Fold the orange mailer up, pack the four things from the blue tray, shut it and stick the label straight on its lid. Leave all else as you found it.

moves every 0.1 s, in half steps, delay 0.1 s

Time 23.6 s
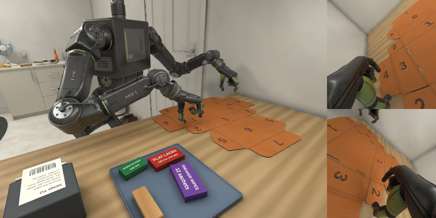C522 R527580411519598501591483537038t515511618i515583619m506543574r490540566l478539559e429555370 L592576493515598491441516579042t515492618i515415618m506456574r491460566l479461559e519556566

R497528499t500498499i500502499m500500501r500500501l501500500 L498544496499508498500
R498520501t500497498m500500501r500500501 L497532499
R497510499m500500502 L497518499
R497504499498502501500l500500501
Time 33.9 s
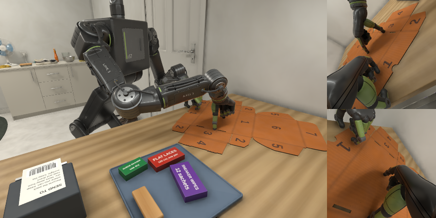C522 R557585420506600495554500584076t515485621i516607622m506544574r490540566l479539560e473547381 L537588461513599494443513581026t516481606i517425608m506456574r490460566l478461560e496575550

Rt500508502i501498501 L510502497
Ri501496502 L511502495
Ri501493502 L509502496
Ri501492503 L509502496
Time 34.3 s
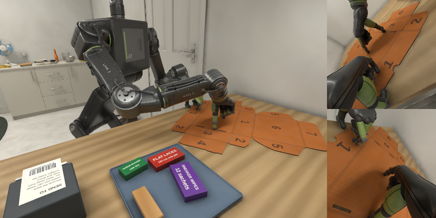C522 R557585420507600496554500584076t515484621i516606623m506544574r490540566l479539560e473547381 L538588461513599494443512581026t516481606i517425608m506456574r490460566l478461560e497575549

Ri501490503 L511502495
Ri501489503 L504502498
Ri501487503 L502502499
Rt500509502i501486504
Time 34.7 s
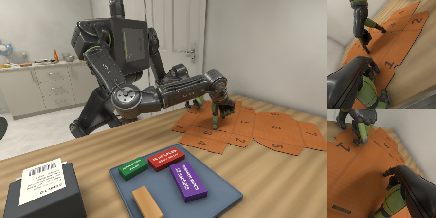C522 R558585420507600496554499584076t515483621i515605623m506544574r490540566l479539560e473548381 L538588460513599494443512581026t516482606i517425608m506456574r490460566l478461560e497575549

Rt500509502
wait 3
Lt500499500
L505502497
L508502494
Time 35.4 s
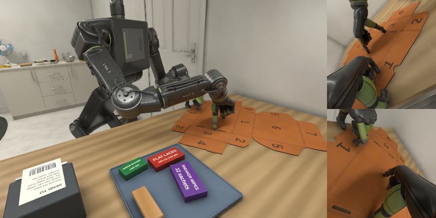C522 R558585420507600496554499584076t515483621i515605624m506544574r490540566l479539560e473548381 L538588460513599494443512581026t516482606i517425608m506456574r490460566l478461560e497575549

Ri502487503 L510500493
L510496493
R496542495 L506494495500500500500
L499492498t498497499
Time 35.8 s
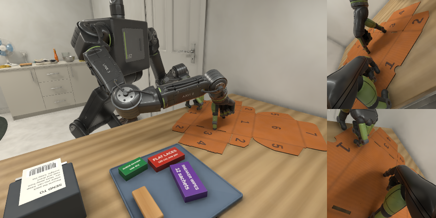C522 R558585420507600496554499584076t515483621i515605624m506544574r490540566l479539560e473548381 L539588460513599494443512581028t517483608i517425608m506456574r490460566l478461560e498575548

L493494503
L491500504t498497499
L493506503t500500499
L500510500t501501500
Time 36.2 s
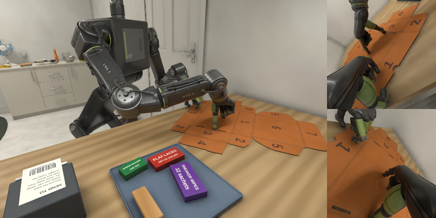C522 R558585420507600496554499584076t515483621i516605624m506544574r490540566l479539560e473548381 L536587461513599494443512581025t515480606i517425608m506456574r490460566l478461560e497575549

Rt499510502 L505512497
L509508496
L513504494
L516504492
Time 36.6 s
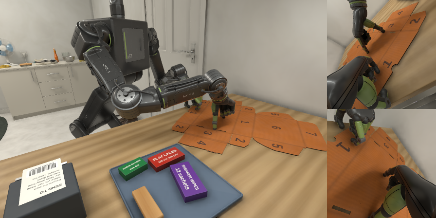C522 R558585420507600496554499584076t515483621i515605624m506544574r490540566l479539560e473548381 L537588461513599494443512581026t517481606i517425608m506456574r490460566l478461560e497575549

L514502493
L509500496
L507494497t499500500
L507488497500500500500
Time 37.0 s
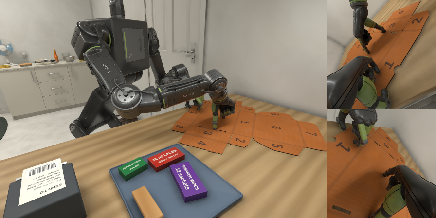C522 R558585420507600496554499584076t515483621i515605624m506544574r490540566l479539560e473548381 L539588460513599494443512581027t517482607i517425608m506456574r490460566l478461560e498575548

Rt499510503 L507484497
Lt498499500
hold
Rt499511503i501487503 Lt497498499
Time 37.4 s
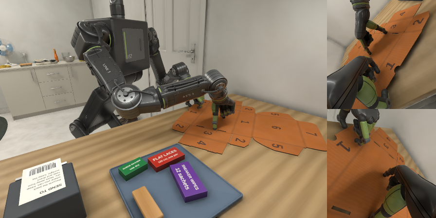C522 R558585420507600497554499584076t514483621i515604624m506544574r490540566l479539560e473548381 L539586460513599494443512581028t517483607i517425608m506456574r490460566l478461560e499575547

Rt499512503
hold
Rt499511503 L505498497t497497498
L509486496
Rt499510502 L514470493t497497498
L522460490
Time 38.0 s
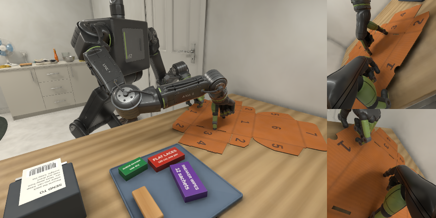C522 R558585420507600497555499584076t514483621i514604624m506544574r490540566l479539560e473548381 L540583460513599494443512581027t517482607i517425608m506456574r490460566l478461560e501574546

Rt499510502 L528456484
Rt499509502i503487504 L534458479t498497497
L543462475
L552474470
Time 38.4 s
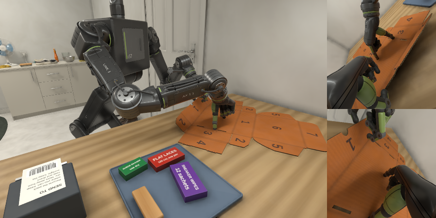C522 R558585420507600496555499584076t514484621i514605624m506544574r490540566l479539560e473548381 L545575457513599494443512581027t516482606i517425608m506456574r490460566l478461560e509573539

L558486468
Ri504487503 L559500469
R493542495 L555510471t499499499
L545520478
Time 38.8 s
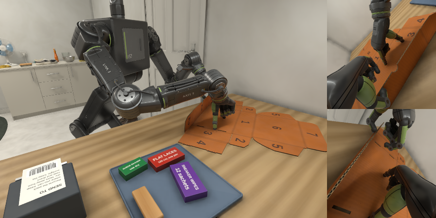C522 R558585420507600496555499584076t515483621i515605624m506544574r490540566l479539560e473548381 L556573451513599494443512581024t516480605i517425608m506456574r490460566l478461560e516570532

L536528483
L527528487t500501500
L519526489
L512520492
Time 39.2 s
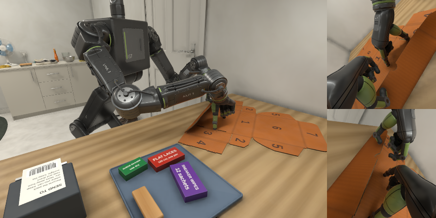C522 R558585420507600496555499584076t515483621i515605624m506544574r490540566l479539560e473548381 L562578448513599494443512581024t516479605i517425608m506456574r490460566l478461560e517570531

L505510497t501503501
L496492502t502503501
L489472505t502503501
Rt498509502 L482454509t502502501
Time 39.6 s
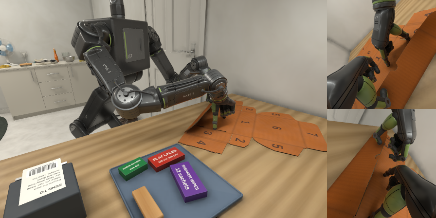C522 R558585420507600496555499584076t515483621i515605624m506544574r490540566l479539560e473548381 L561575448513599494443512581027t517482606i517425608m506456574r490460566l478461560e517569531

Ri504487504 L477448511
L484466508
L495488503t499500500
Lt498499500
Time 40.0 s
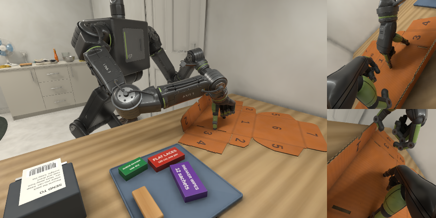C522 R558585420507600496555499583076t515484621i515604624m506544574r490540566l479539560e473548381 L557568450513599494443512581027t518482607i517425608m506456574r490460566l478461560e519569530

hold
hold
hold
hold
L506502495
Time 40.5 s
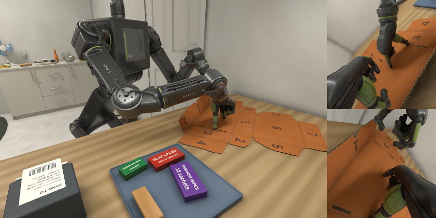C522 R558585420507600496555499583076t515483621i515604624m506544574r490540566l479539560e473548381 L557568450513599494443512581026t516482607i517425608m506456574r490460566l478461560e519569530

hold
hold
Rt497509502 L502502499
hold
hold
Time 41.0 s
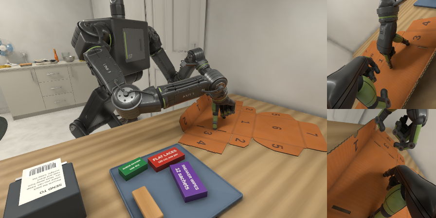C522 R558585420507600496555499583076t515483621i515604624m506544574r490540566l479539560e473548381 L558568450513599494443512581026t516482607i517425608m506456574r490460566l478461560e519568530

hold
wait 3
L502500537503500505500
L502500577504500509500
Ri503487503 L501500599505500511500
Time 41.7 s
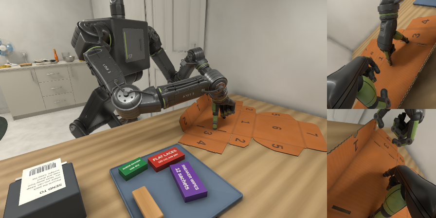C522 R558585420507600496555499583076t515484621i515604624m506544574r490540566l479539560e473548381 L557568458510599496443509581026t516482607i517425608m506456574r490460566l478461560e518568536

L501502604506500513500
L503508603506500513500
L502518597506500513500
L502546559e457502554
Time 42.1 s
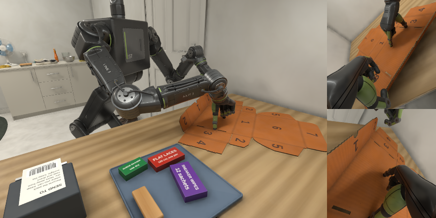C522 R558585420507600496555499583076t515483621i515604624m506544574r490540566l479539560e473548381 L557570481501600499442501582026t516482607i517425608m506456574r490460566l478461560e514566555

L509566518e456512524
L534550483e494508487
L560516464503502501500e537498462
L562500459502514499500
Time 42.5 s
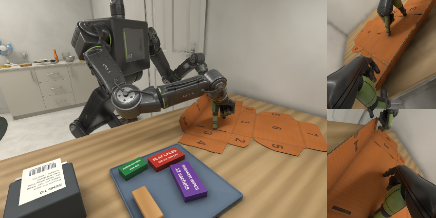C522 R558585420507600496555499583076t514483621i515604624m506544574r490540566l479539560e473548381 L563579481500600500443500582026t516482607i517425608m506456574r490460566l478461560e512567554

L543496461500524500500
L529494459500528500500
L522494454500530500500
L513494449500530500500
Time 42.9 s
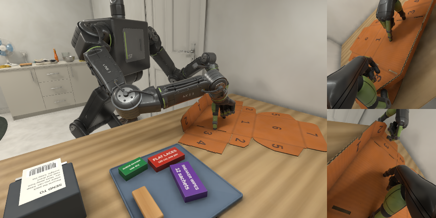C522 R558585420507600496555499583076t515483621i515604624m506544574r490540566l479539560e473548381 L570578472500600501461499592026t516482607i517425608m506456574r490460566l478461560e522563547

L503496447500530500500
L494498447500530500500
L486500449500530500500
L477500453498530501500
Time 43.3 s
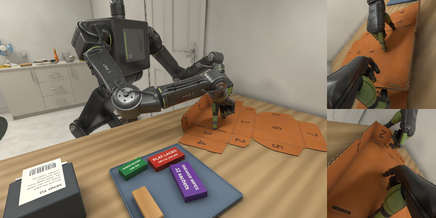C522 R558585420507600496555499583076t515483621i515604624m506544574r490540566l479539560e473548381 L569577461500600501483499599026t516482607i517425608m506456574r490460566l478461560e528561539

L468500458498528501500
L461502466500528500500
L457502472500528500500
L455502480500528500500
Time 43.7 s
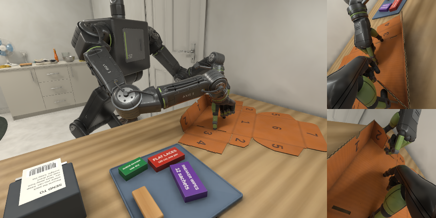C522 R558585420507600496555499583076t515483621i515604624m506544574r490540566l479539560e473548381 L561577454501600500505500600027t516482607i517425608m506456574r490460566l478461560e529561534

L455502489501528502500
L456506497501526502500t500499499
L459506502500522500500
L466506508500518500500
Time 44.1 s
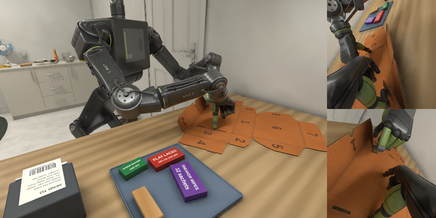C522 R558585420507600496555499583076t515483621i515604624m506544574r490540566l479539560e473548381 L550578453501600500525500597026t516481606i517425608m506456574r490460566l478461560e528562534

Rt497509502 L475506508501514502500t501500500
L488504503501508502500t502500500
L502498499
L518480491t501501500
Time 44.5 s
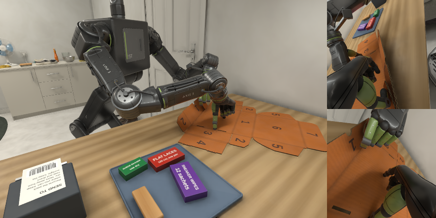C522 R558585420507600496555499583076t515483621i515604624m506544574r490540566l479539560e473548381 L547578454501600500532499595026t517481606i517425608m506456574r490460566l478461560e527562535

L532458484t501501501e525482470
Ri504487503 L545440487t500501501e533472468
L546438498
L531460500t499500500
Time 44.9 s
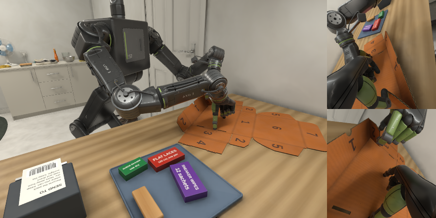C522 R558585420507600496555499583076t515483621i515604624m506544574r490540566l479539560e473548381 L555567452500600500532500595027t517482607i517425608m506456574r490460566l478461560e534556530

hold
L502500499
hold
hold
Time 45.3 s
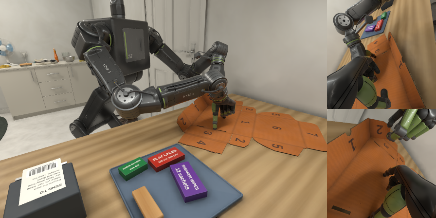C522 R558585420507600496555499583076t515483621i516604624m506544574r490540566l479539560e473548381 L556565453500600500531499595026t517482607i517425608m506456574r490460566l478461560e535555529

hold
Rt496509502
hold
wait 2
Rt496510502 L521500507498500501500
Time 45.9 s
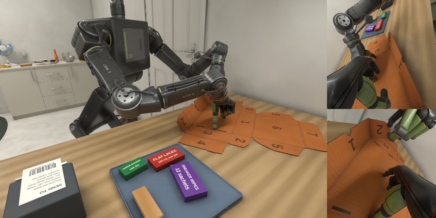C522 R558585420507600497555499583076t515483621i516604624m506544574r490540566l479539560e473548381 L556565453500600500531499595026t517482607i517425608m506456574r490460566l478461560e535555529

L542498518497496499500
L564498531494494496500
Ri503487504 L583498542493492495500
L591496545493490495500
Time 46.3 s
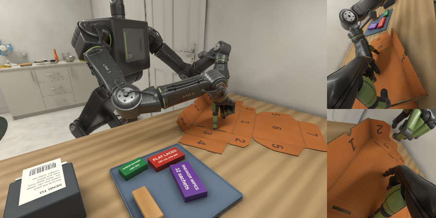C522 R558585420507600496555499583076t515484621i516605624m506544574r490540566l479539560e473548381 L566565458502600497529502596026t516482607i517425608m506456574r490460566l478461560e537553534

L594498543494490496500
L595510532493490495500
Ri503487503 L595522516492490493500
L589538497493490495500
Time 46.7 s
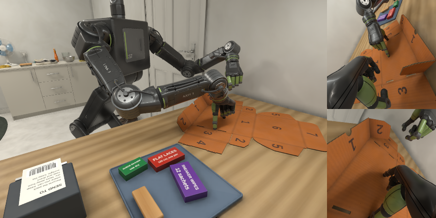C522 R558585420507600496555499583076t515484621i515604624m506544574r490540566l479539560e473548381 L587566466506599491521507597026t516482607i517425608m506456574r490460566l478461560e541548536

L583552480493492495500
L575564472495492494500
L565568473495492494500
L538566482
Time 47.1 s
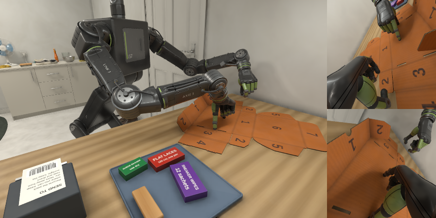C522 R558585420507600496555499583076t515483621i515604624m506544574r490540566l479539560e473548381 L605577463510599487515511598026t516482607i517425608m506456574r490460566l478461560e544544527

L513556489
L502534495
hold
L501502497
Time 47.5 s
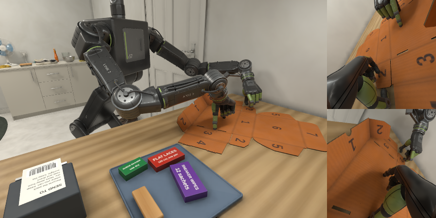C522 R558585420507600496555499583076t515483621i515604624m506544574r490540566l479539560e473548381 L608587461511598486514512598026t516482607i517425608m506456574r490460566l478461560e543545524

hold
hold
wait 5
L502504499
L502508499
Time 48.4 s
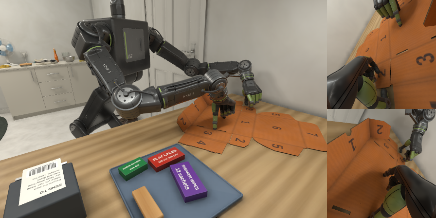C522 R558585420507600496555499583076t515483621i515604624m506544574r490540566l479539560e473548381 L608587461512598486514512598026t516482607i517425608m506456574r490460566l478461560e543545524

L501510497
Ri502487503 L501510497
L502500499
hold
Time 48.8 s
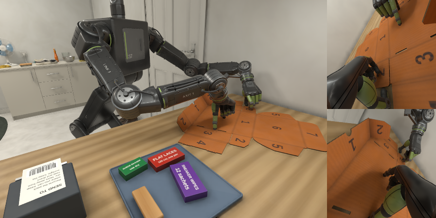C522 R558585420507600496555499583076t514483621i515604624m506544574r490540566l479539560e473548381 L608588461512598486514512598026t516481606i517425608m506456574r490460566l478461560e543545524

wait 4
L501502497
hold
L500500496
Ri503487503 L499500494
L499502494
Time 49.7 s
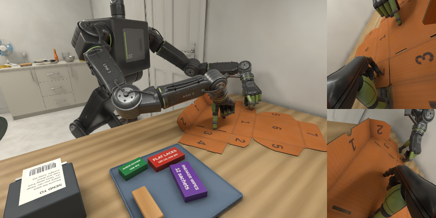C522 R558585420507600496555499583076t514483621i515604624m506544574r490540566l479539560e473548381 L608588461512598486514512598026t516482606i517425608m506456574r490460566l478461560e543545524

L499502494
L498502492
Ri503487504 L498502492
L499500494
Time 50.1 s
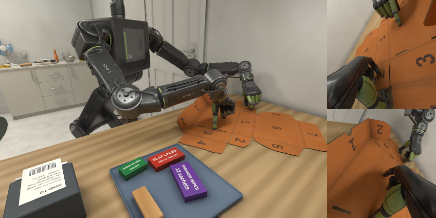C522 R558585420507600496555499583076t514483621i515604624m506544574r490540566l479539560e473548381 L607588460512598486514512598027t516482607i517425608m506456574r490460566l478461560e543546524

L498502492
Rt497509501 L497502490
L501502497
Lt501498499
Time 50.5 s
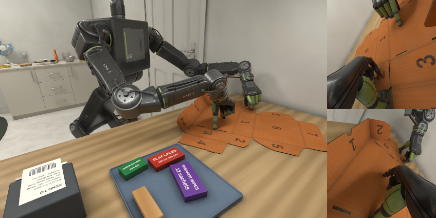C522 R558585420507600496555499583076t515483621i515604624m506544574r490540566l479539560e472548381 L607588460512598486514512598028t516483607i517425608m506456574r490460566l478461560e543546524

Rt498510502 Lt501498499
Rt498510503
Rt498511503i503487503 Lt501498499
hold
